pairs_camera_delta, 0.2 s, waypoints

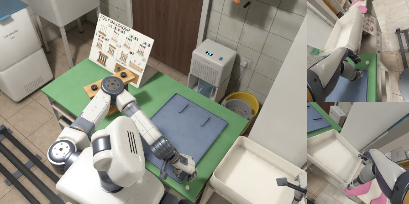R 482 311 938, 0 65 76, 48 -67 57, 96, tips 15 -12 123, 21 106 124, 4 106 125, -13 107 122, -28 104 102. L 132 324 1189, -1 65 76, -99 -10 7, 28, tips 15 -26 124, 24 -68 125, 6 -69 125, -10 -40 66, -22 -39 60. Base. Camera 1186, 0 -65 -76

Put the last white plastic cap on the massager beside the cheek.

R: position x=+0 y=+0 z=+0 rotation rx=+0.1 ry=+0.0 rz=+0.0 | L: position x=+14 y=+30 z=+9 rotation rx=+0.0 ry=-0.2 rz=-0.7 grip=-1 thumb thumb_x=+0 thumb_y=+0 thumb_z=+0 index index_x=+0 index_y=+0 index_z=+0 middle middle_x=+0 middle_y=+0 middle_z=+0 ring ring_x=+0 ring_y=+0 ring_z=+0 little little_x=+0 little_y=+0 little_z=+0 | base forward=+0 left=+0 turn_left=+0.0
